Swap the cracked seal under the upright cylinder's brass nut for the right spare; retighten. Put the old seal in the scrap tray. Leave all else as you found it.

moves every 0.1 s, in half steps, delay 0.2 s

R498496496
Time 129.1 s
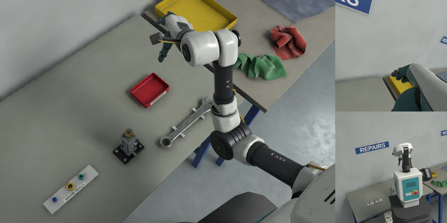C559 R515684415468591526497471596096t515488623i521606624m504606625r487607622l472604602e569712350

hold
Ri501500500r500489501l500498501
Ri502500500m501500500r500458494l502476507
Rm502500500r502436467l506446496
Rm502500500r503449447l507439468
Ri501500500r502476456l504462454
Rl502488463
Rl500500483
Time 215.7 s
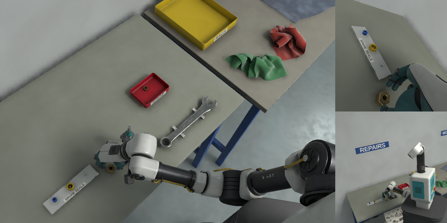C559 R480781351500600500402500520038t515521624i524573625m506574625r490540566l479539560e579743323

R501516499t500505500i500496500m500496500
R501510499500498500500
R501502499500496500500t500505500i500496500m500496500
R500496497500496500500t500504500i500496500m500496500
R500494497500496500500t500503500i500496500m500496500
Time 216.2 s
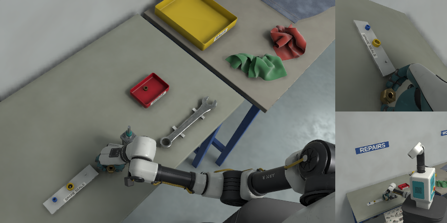C559 R480785351500600500402500519030t515525624i524570625m506570625r490540566l479539560e580743323

R501496499500494500500t500504500i500496500m500496500
R501496499t500499500i500496500m500496500
R501496499500496500500t500501500i499500500m500501500
R501496499500496500500t501507498i499498499m500498499r500500499l500500499
R501496499501496501500t501514496i499496498m500496498r500500497l501500497
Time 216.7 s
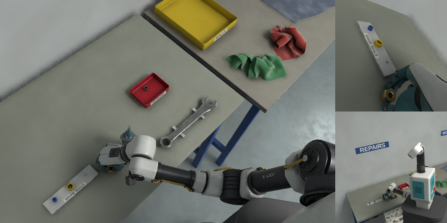C559 R480785351500600500401500515024t515526625i524565625m506566625r490540566l479539560e579743324

Rt501516495i499493498m500493497
Rt501514496r500500497l501501497
Ri499492498r500500497l501501497
Rm500494498
R501484499r500500497l500500498
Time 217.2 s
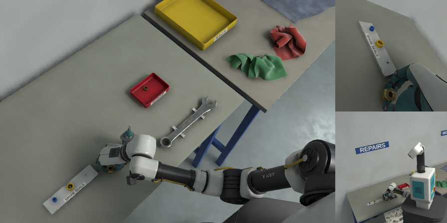C559 R480785351500600500401500513021t515530623i524566625m506566624r490540562l479539556e580743325

R501462499l500500498
R501436499r500501497l500500498
R501412499
R501396499r500501498l500501498
R500388497499496499500
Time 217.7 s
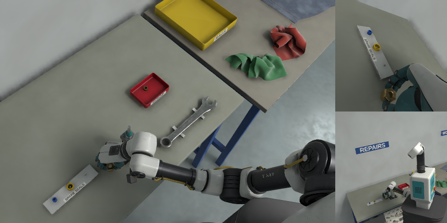C559 R480776351499600500401499513021t515530624i524566625m506565624r490541558l479540553e578742325

R500388497499488499500
R500388497501478499500r500501499l500501499
R503392500501468499500
R507396504500464500500
R514412515499464499500
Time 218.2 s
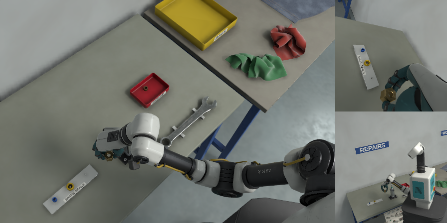C559 R480749351500600501400500502021t515530624i524566625m506565624r490542556l478541551e570737332

R521432524499462499500
R529454534499462499500
R533472541500462500500
R538484547500462500500
R540492552497462500500
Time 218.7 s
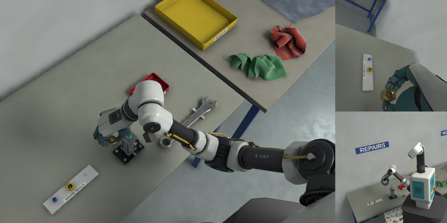C559 R485731357500600501405500469021t515530624i524566625m506565624r490542556l478541551e570728353

R538498550497462500500
R535504545499464499500
R524510530500468500500
R513518512499476501500
R504518501499486501500
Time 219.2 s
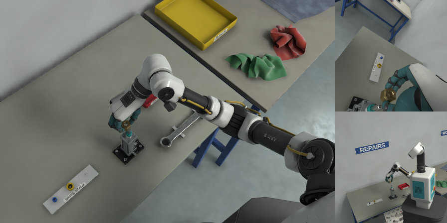C559 R494731370500600500420501440021t515530624i524566625m506565624r490542556l478541551e580718372

R501508499500494500500
hold
hold
hold
R503500500
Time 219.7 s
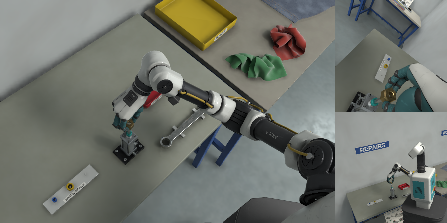C559 R495735371500600500426500432021t515530624i524566625m506565624r490542556l478541551e581718372

R503506503
R501514501
R501516499
R503516497
R503516497
R503514497
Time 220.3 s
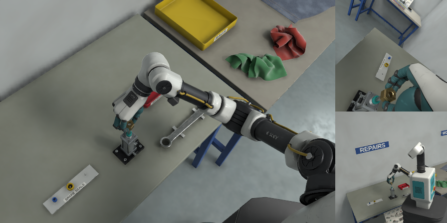C559 R495738372500600500426500432021t515530624i524566625m506565624r490542556l478541551e582720372

R500514497500498500500
R500514497500494500500
R500514497500492500500
R501512499500486500500
R501510499500478500500
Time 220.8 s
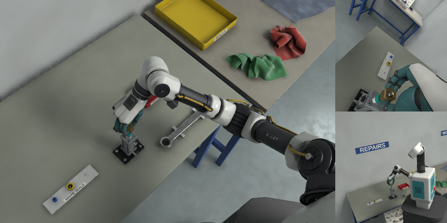C559 R495743372500600500428500430021t515530624i524566625m506565624r490542556l478541551e582721370

R501512499500470500500
R501516499500468500500
R501514499500472500500
R501510499503478500500
R503508497503484500500t502512497i499491498r499501499
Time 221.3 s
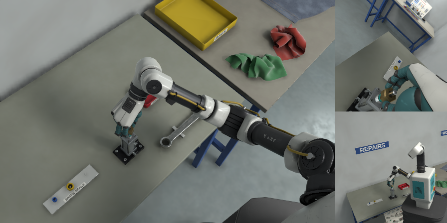C559 R495747372500600499445500416021t515530624i524566625m506565624r490542556l478541551e576721367

R503508497500490500500
R501508499
R501508499
R503504497
hold
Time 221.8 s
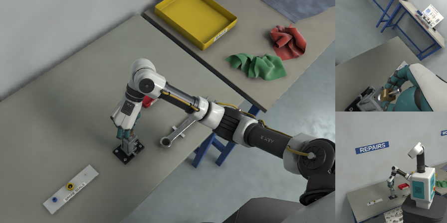C559 R494751372500600500454500411020t515530624i525566625m506565624r490543556l478542551e573721366

hold
R504498498501544499500t502513496
R504498498501588499500
R504498498501608501500
R503498497501608501500i498490497
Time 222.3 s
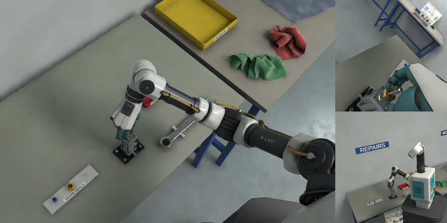C559 R494751372501600500438501422020t515530624i525566625m506565624r490543556l478542551e581723367

R501498496501608501500
R500498494501608501500
R500498494501606501500
R498498496501606501500t504514496m499496499
R500498497501604501500
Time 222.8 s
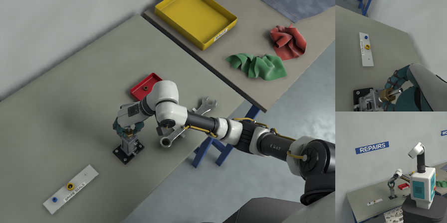C559 R495751371501600500400501506020t514530624i525565625m506564624r490543556l478542551e589736354

R498498496501610499500
R498498496501614499500
R498498496501620499500
R497498497503624500500
R497498497503600500500t502507499i499495499m500499500
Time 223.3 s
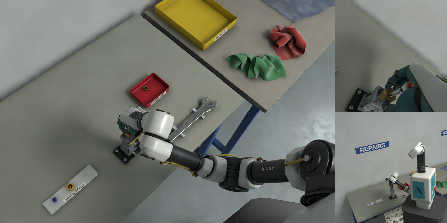C559 R495751371500600499449501586020t515530624i525565625m505563624r490543556l478542551e573740327

R497498497503556500500t501500500i500501500m500501500
Rt501498500i500502500m500502500
R499498499500500500500t501496500i500505500m500504500
R500496497500470500500t501496500i500505500m500505500
R501496499500424500500
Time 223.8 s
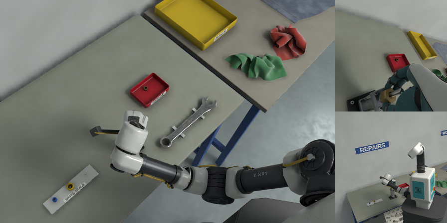C559 R495751371500600500504500600024t514527624i525566625m505565624r490543556l478542551e564735323

R504496498500390500500r500499501l500499501
R506494500500380500500r500499504l500499503
R504494498500382500500t500499500m501501501r500499503
R501496499500388500500i499501500m501502501r500499507l501499505
R500496497499392501500t500499500r500499505
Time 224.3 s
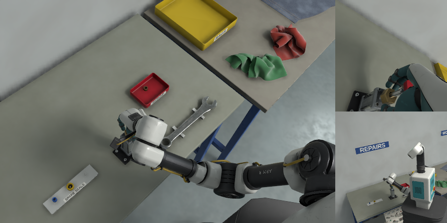C559 R495751371501600500433501574032t515523624i525571625m505570624r490542558l478541552e580741335

R500496497499396501500r500500504l500500503
R501496496499396501500r500500502l500500502
R500496497497394500500r500500502
R500496497497394500500l501500502
R500494500497390500500t501504500i500496500m500495500r500499502l501499502
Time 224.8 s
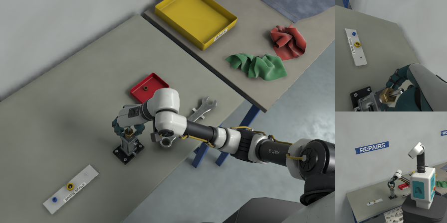C559 R495752371501600501401501488034t514523624i524572625m506571625r490541564l478540557e590731362

R500494500497390500500
R499494499497396500500i500496500m500495500
R498494496499432501500t500503500i500499500m500500499
R501494496499470501500t500503500i500501500m500502500
R504494498500494500500t500501500i500499500m500499500
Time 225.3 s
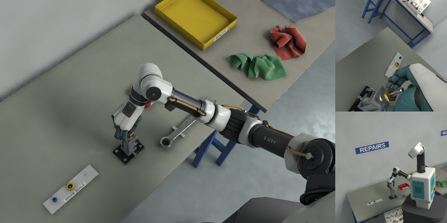C559 R494752371500600500450500413026t515526624i524568625m506567625r490540566l479539560e574722365

R504494498500510500500t500505499i500497500m500495500r500501498l500501498
R501496499500548500500t501509498i499495499m500493498r500500497l501500497
R501498499500584500500t500505499i499497500m500496499
R503498497500604500500t500506498i499497499r500500497l501500497
R503498497501608501500t500507498i499496499m500496499r500500497
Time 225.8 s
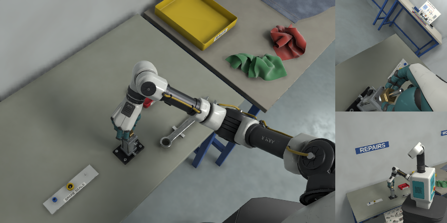C559 R494751371500600500437500422023t516528624i524567625m506565625r490540564l479539557e582724367

R501498496501608501500t501509498i500495499m500494498l500500498
R500498497501606501500t501511497i499494498r500500497l500500498
R500498497500604500500t501512497i499493498m499493497l500500498
R500498497500604500500t501513496m499493497r500501497l500501498
R500498497500604500500t501515496i499492498m499491497l500501498
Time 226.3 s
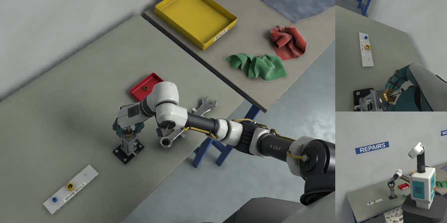C559 R495751371500600500400500506022t515529624i524567625m507565625r490540560l479539554e590736354

R501496499501608499500r500501498
R501498499501614499500r500501498l500501499
R500498497503620497500
R500498497503624497500
R501496499501598499500t500508498i499497499m500496498
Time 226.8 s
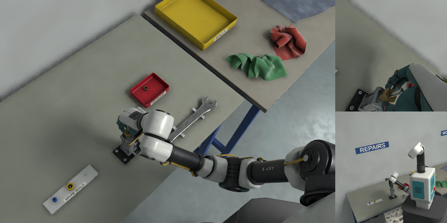C559 R495752371499600499449500586021t516529624i524566625m506564625r490541557l478541552e573740327

R501496499501554499500t501500500i500501500m500499500r500500501
Rt500498500i500503500m500502500
R503496497500500500500t501496500i500505500m500504500
R503496497500470500500m500504500
R503498497500424500500i500501500m500503500
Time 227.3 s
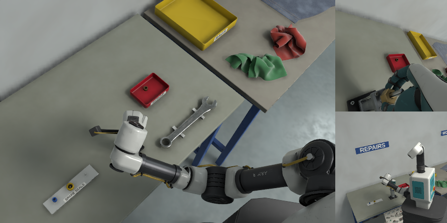C559 R494751371500600500504500600025t515526624i524567625m505566625r490541557l478541552e564735323

R501498499500390500500t500498500i500501500m500503500r500499503l500500502
R503496500500380500500t499498500m501503500r500499504l500499503
R503494500500382500500l500499503
R501496499500386500500l501498504
R501496496499392501500i500501500r500500502
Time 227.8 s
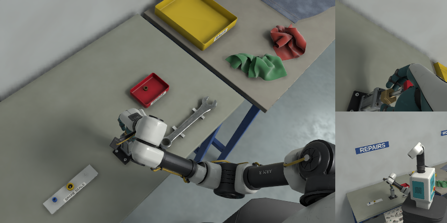C559 R495752371501600500433501575033t516523624i524571625m506571625r490540560l478540554e580741335

R501496496499394501500l501499503
R501496496499394501500i500501501r500500502
R500496497497394500500r500500502l500500502
R501496499497392500500r500500502
R500494500497392500500t500504500i500495500m500495500r500500502
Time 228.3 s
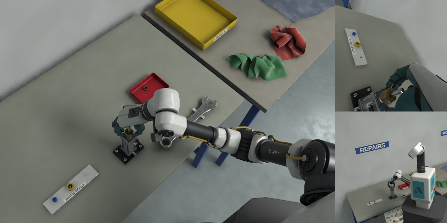C559 R495752371501600501401501488035t515522624i524572625m506572625r490540563l479539558e590731362

R499494499497392500500i500494500
R497494497497396500500i500494500m500495500
R498494496499432501500t500503501i500495500m500495500
R501494496499474501500
Rt500504500
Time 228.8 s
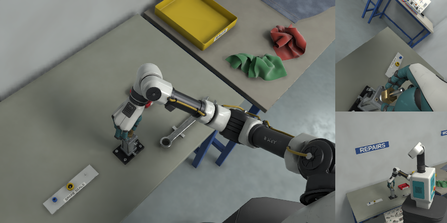C559 R494752371500600500450500414026t515526624i524566626m506567625r490540566l479539559e574722365

R506494500t500506498i499496499m500498499
Rt501512497i499493498m500495498r500500497l500501498
R503496500500524500500t502515495i499490497m500492496l501500497
R501496499501566499500t502515496l501501497
R503496497501596499500t503516496i498489497m499491497r500500497l501501498
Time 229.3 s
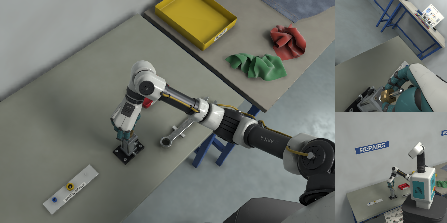C559 R494752371500600500453500412022t514528624i524565626m506565625r490540564l479539558e576722366

R503496497501608501500l500500498
R503496497500608503500i498489497r500500497l500500498
R501496496500608503500r500500497l500500498
R501496496501606501500t503513496i498490497m500493497l500501498
R501496496501606501500t503512497i498491498m500494498r499501497l500501498
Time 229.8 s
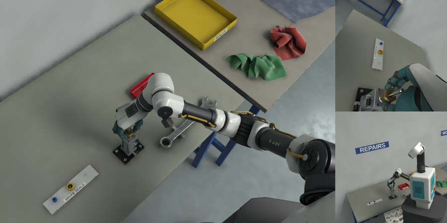C559 R495752371500600500403500477020t514529624i524564626m506563625r491540560l479540554e591732361

R501496496500606500500t503510497m501496498l500501498
R501496496500608500500i498492498
R500496497501614499500t503509498m500496499r500501499l500501499
R500496494501618499500t503509498i499493498m500497499r500502499
R500496494501622499500t503511498i499492498m500496499
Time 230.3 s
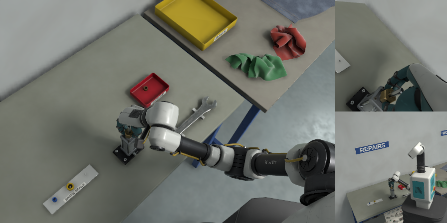C559 R495752371500600499425500566021t515528624i524564626m506563625r490541557l478541552e579741334

R500496494501618499500t502509498i499494498m500497499
R498496496503578500500t501503500i499498500m500499500r500499500
R498496496503534500500t500499500i499501500m500501500
Rt501497500i500503500m500503500
R500496497500490500500t501495500i500505500m500505500
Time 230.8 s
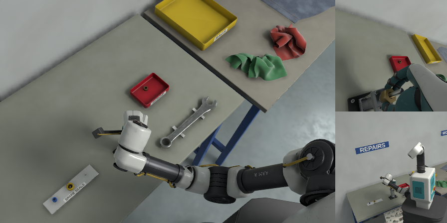C559 R495752371500600500502500600022t514527625i524564626m506563625r490542556l478542551e564735323

R500496497499448499500t501493500i500509499m500508500r500498503l501498503
R501496499499404499500t501497500i500506500m500507500r500499506l500499502
R504496498500382500500m500504500r500499505l500498505
R504494498501382501500i500499500m500501500r500500503
R504496498501386501500m500499500r500500502
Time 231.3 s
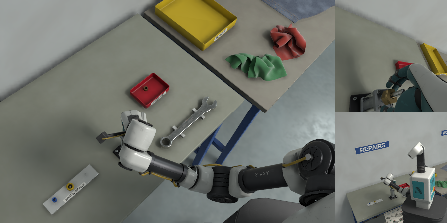C559 R494752371501600499459501591037t515521625i524573626m506572625r490540560l478540553e574740329

R501496499499390501500r500500502l501500502
R500496497499394501500r500500502
R500496497499394501500r500500502l500500502
R501496496497396500500r500500502l500500502
R501496499497394500500r500500502
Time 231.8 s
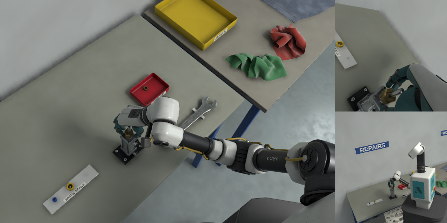C559 R495752371501600501401500516035t515521625i524572626m506572625r490540564l479539558e590735355

R500494500497392500500t500504500i500495500m500496500
R500496500497392500500t500505500i500494500m500495500
R499494499497392500500t500505500i500494500m500495500
R500494497499412501500t500505500i500495500m500499500
R500494497499452501500t500505500i500498499
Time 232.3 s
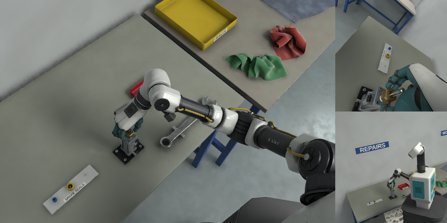C559 R495752371500600501430501428028t515525625i524568626m506569626r490540566l479539559e579723366

Rt500504499i499496499m500498499
R503496500500500500500t500511497i499493498m500494498r500500498l500500498
R503496500501526499500t500516495i499490497m500492497r500500497l501500497
R501496499501568499500i499490497
R501496499500598500500t501516495i498489497m500492497r500500497l501501497
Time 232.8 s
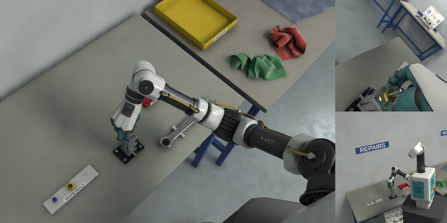C559 R495752371500600500454500411022t516529624i524566626m506566625r490540565l478539558e575722366

R503496497501608501500r500500497
R503496497501608501500l500500498
R500496497501606501500r500500497l500500498
R500496497501606501500
R500496497500604500500r500501497l500501498
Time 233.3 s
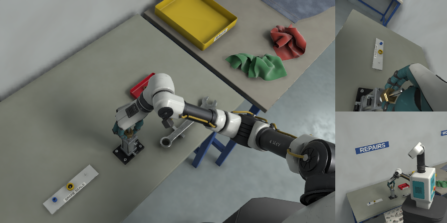C559 R495752371500600500402500478021t515529624i524565626m506565625r490540561l479540555e591732361

R501496499500604500500
R501496499501606499500
R501496499501612499500r499501499l500501498
R501496499501616499500
R501496499503622497500
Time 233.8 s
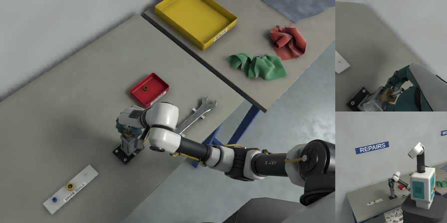C559 R495752371499600499425500566021t515529624i524565626m506565624r490541558l479541552e579741333

R501496499503616497500t501512496i499493498m500495498r500501499
R501496499501578499500t500504499i500498499m500498499r501500500
R503496497501534499500t500499500i500501500m500501500l500500501
R503496497500506500500t501497500i500504500m500503500r500499501
R503496497500488500500t501496500i500506500m500505500
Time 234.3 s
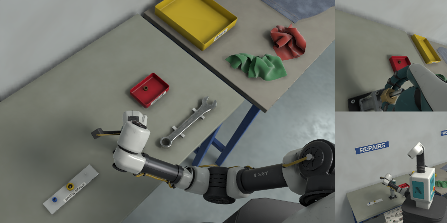C559 R494752371500600500503500600022t515527624i524564625m507565624r490542557l478542551e564735323

R503496497500446500500t500495500i499507500m500506500r499500503l500499501
R501496499500404500500i499505500m500504501r500499504l501497503
R503496500500382500500i499502500l500499503
R503496500500380500500r500500505l501499506
R501496499501386501500i500499500r500500504
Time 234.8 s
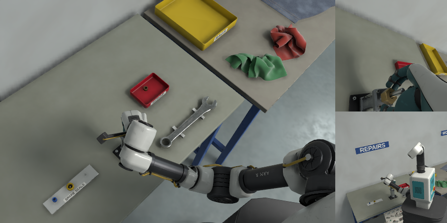C559 R494752371500600500459500591035t515522624i524573625m507572625r490540560l478540554e575740328

R500496497499392501500r500501503l501499504
R501496496499394501500r500500502l500500502
R501496496499394501500
R501496496497394500500
R501496499497392500500
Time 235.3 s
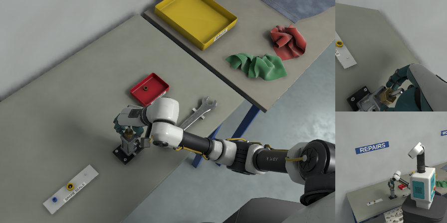C559 R495752371501600501401500516035t515521624i524572625m507572625r490540565l479539559e590735355

R500494500497392500500t500503500i500496500m500496500
R500494500497392500500t500505500i500495500m500495500
R499494499497390500500i500495500m500495500
R498494496499414501500t500504500i500495500m500495500
R500494494499454501500t500504500i500499500m500499500
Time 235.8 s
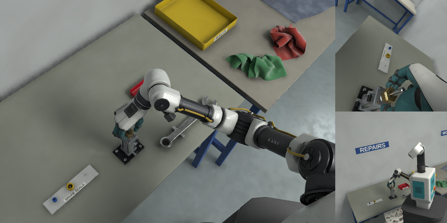C559 R495752372501600501430501429028t515525624i524568625m507568625r490540566l479539560e579723366

Ri500501500m500501500
Ri500498499m500498499
Rt501507498i499494499m500494498r500500498l500500498
R501496499500508500500t501511497i499492498m499491497r500500497l501500497
R501496499500544500500t502512496
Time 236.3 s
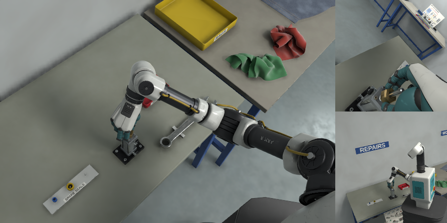C559 R494752371500600500454500411024t515528624i524566625m506567626r490540566l479539560e574722365

R504496498500584500500t502513496i499493498r500500497l501501497
R504496498500604500500t502514496r500500497
R503496497500608500500t502515496i499492498m500494498l500500498
R501496496501608501500i499491498r500500497l500500498
R501496496501606501500l500500498
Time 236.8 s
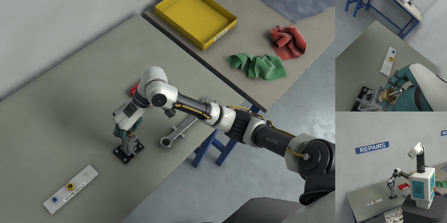C559 R495752371501600500413501451020t514529624i524565625m505564625r490540561l479540555e589728366

R500496494501606501500r500501497l500501498
R500496494500606500500
R501496496501606499500
R500496497501608499500t504514496r499501499l500501498
R498496496501614499500
